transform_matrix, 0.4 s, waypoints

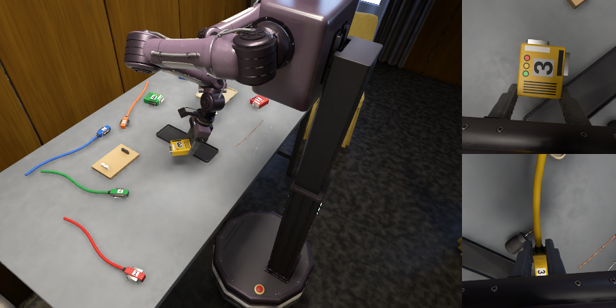R 392 -91 105, -4 5 -100, -82 -58 0, 18. L 337 139 84, 28 29 -91, 73 -68 0, 59. Base. Camera -207 816 930, 33 -61 -71, -85 -53 6
right matrix: 0.578 -0.815 -0.036 0.392 -0.814 -0.579 0.046 -0.091 -0.059 0.003 -0.998 0.105; gripper: 0.018
left matrix: 0.622 0.733 0.276 0.337 0.671 -0.680 0.294 0.139 0.403 0.003 -0.915 0.084; gripper: 0.059
base: 0.000 0.000 0.000

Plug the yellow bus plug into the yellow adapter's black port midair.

right matrix: 0.871 -0.489 -0.047 0.467 -0.488 -0.872 0.033 -0.098 -0.057 -0.005 -0.998 0.109; gripper: 0.000
left matrix: 0.877 0.246 0.414 0.386 0.222 -0.969 0.106 0.077 0.427 -0.001 -0.904 0.092; gripper: 0.049
